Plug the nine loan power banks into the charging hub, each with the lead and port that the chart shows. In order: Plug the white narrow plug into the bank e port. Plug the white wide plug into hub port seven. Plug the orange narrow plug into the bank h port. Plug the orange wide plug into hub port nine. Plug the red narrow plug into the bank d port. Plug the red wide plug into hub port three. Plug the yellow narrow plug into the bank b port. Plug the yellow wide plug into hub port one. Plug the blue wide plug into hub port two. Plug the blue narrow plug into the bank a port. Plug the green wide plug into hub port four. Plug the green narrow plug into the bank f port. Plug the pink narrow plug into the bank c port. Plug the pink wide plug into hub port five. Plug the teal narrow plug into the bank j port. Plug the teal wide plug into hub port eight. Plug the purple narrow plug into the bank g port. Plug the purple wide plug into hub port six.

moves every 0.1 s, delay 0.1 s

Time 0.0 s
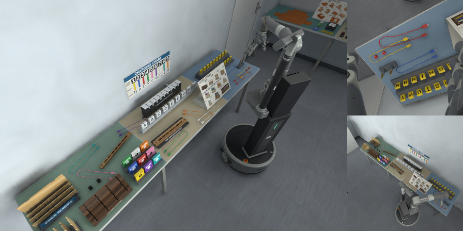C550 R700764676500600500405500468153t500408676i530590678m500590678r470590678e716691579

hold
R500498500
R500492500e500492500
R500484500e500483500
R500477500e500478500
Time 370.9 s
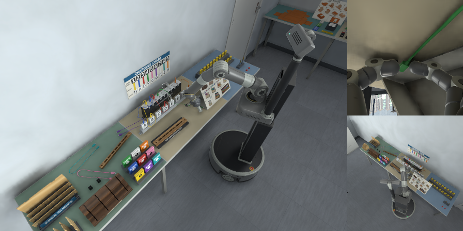C550 R567857579545587522478488597013t500480657i530623658m500516660r470621661e585715540

Rt500503501m500495500
Rt500503501m500495500
Rt500499501m500498499
Rt500503499i500498501m500492495r500501499
Rt500502499i500496504m500493495r500498501
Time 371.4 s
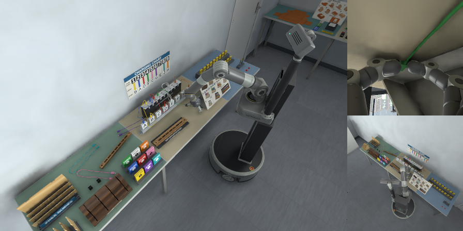C550 R567857579545587522478487597008t500482657i530623658m500513661r470621661e585715539

Rt500501500i500496503m500495497
hold
hold
Rt500501500m500498498r500503498
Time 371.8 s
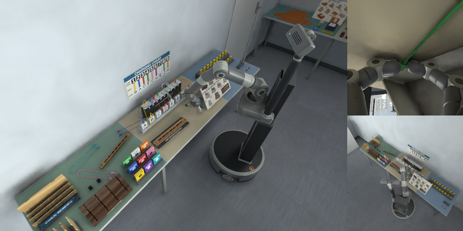C550 R567857579545587522478487597008t500481657i530619662m500513661r470614666e585715539

Rt500501500i500501500m500499500r500502498
Rt500498500i500501499m500502500
Rt500497500i500501500m500503500
Rt500495501i500499501m500505500
Rt500492502m500508500r500508494
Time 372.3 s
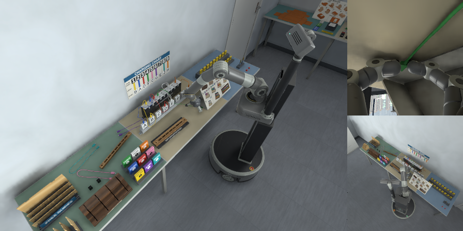C550 R567857580545587522478487597010t500481656i530620661m500514661r470610668e585715539

Rt500491503i500502498r500510492
Rt500491503i500503497r500508494
Rt500492503i500505495r500505496
Rt500493503i500503497r500505496
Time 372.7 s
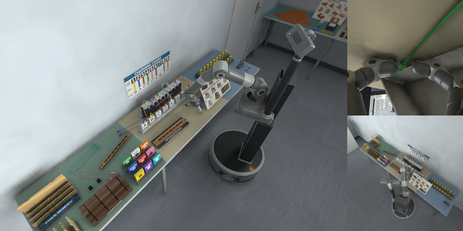C550 R567857580545587522478487597022t500476656i530621660m500521661r470615665e585715539

Rt500493504r500505496
Rr500505496
Rt500494504r500505496
Rt500494504r500505496
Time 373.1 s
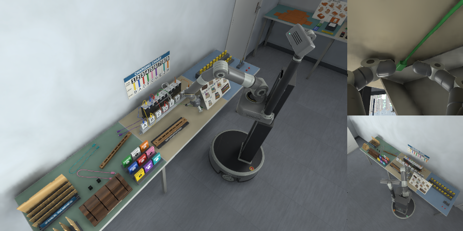C550 R567857580545587522478487597025t500474656i530624657m500522661r470620661e585715540

Rt500494504
R501503499501500499500
Rt500495504
Rt500495505r500502498
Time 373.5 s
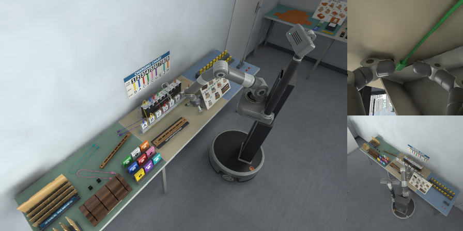C550 R567857580545587522478487597026t500473657i530624657m500522661r470623658e585715540

R502503499t500504502m500494499
R502502499t500505501r500502498
R503503499
Rt500504500m500495500
